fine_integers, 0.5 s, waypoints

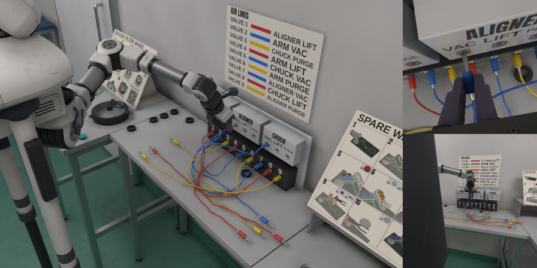R 789 -170 158, 50 -4 -87, -10 -100 -1, 13. Camera -101 -963 917, 57 60 -55, 72 -69 -1
78924,-16977,15815,30135,-1458,8026,1261

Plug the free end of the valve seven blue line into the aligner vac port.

82008,-17231,15752,30121,-1457,8064,0
